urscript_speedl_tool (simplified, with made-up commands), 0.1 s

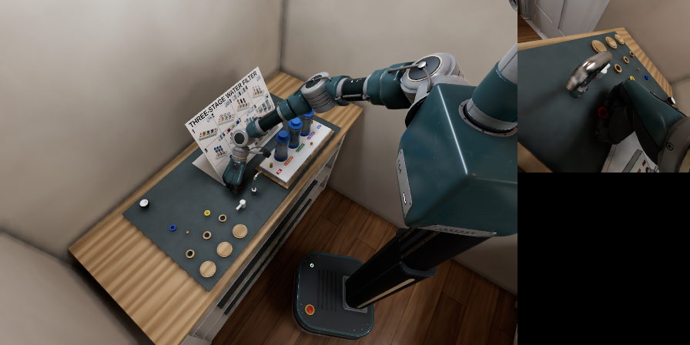R -85 947 572, -1 100 -1, -38 -2 -93, 13, tips 17 24 106, 18 59 107, 6 44 74, -10 40 66, -21 39 60. Base. Camera 954, 0 82 57, 100 0 0

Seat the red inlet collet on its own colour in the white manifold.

speedl(in_tool([0.000, 0.000, 0.000, 0.00, 0.00, 0.00]), a=5)
rq_move(255)
set_thumb([0.000, 0.010, 0.000])
set_index([0.004, -0.017, -0.006])
set_middle([0.000, 0.000, 0.000])
set_ring([0.000, 0.000, 0.000])
set_little([0.000, 0.000, 0.000])
set_base([0.000, 0.000, 0.00])
